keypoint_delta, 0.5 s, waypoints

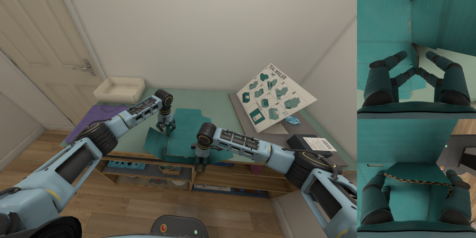R 112 604 290, 0 100 3, -10 3 -99, 112, tips 19 -66 131, 19 66 131, -19 66 131, -19 -66 131. L -69 557 452, 0 100 0, -100 0 9, 36, tips 18 26 131, 19 -26 131, -19 -7 126, -19 7 126. Base. Camera 616, 0 73 69, 100 0 0

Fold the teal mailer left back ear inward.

R501508504500504481502496502t500505502i500498501m500499500r500503502 L516493490496501501505501499i500500500m500514492r500486492 B500500500
